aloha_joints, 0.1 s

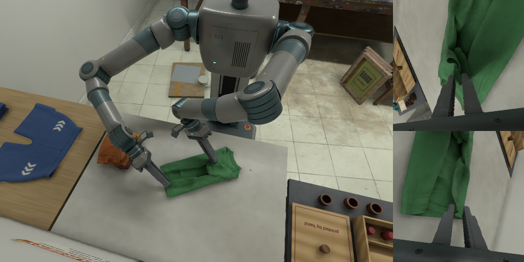R joints 65 52 -78 102 -85 39 -94, 662 -149 41, 31 70 -64, 62 36 69, 18. L joints 101 -12 -123 105 -94 98 85, 510 18 43, 38 60 -70, -33 -62 -71, 14. Torso joints 647. Base. Camera 882 56 875, -50 -15 -85, -25 97 -2
[1.771, -0.201, -2.149, 1.831, -1.645, 1.709, 1.483, 0.11, 1.128, 0.911, -1.353, 1.777, -1.485, 0.676, -1.635, 0.14, 0.647, 0.000, 0.000, 0.000]

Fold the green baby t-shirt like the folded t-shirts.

[1.768, -0.225, -2.136, 1.818, -1.630, 1.719, 1.491, 0.11, 1.138, 0.937, -1.341, 1.793, -1.461, 0.694, -1.644, 0.16, 0.647, 0.000, 0.000, 0.000]
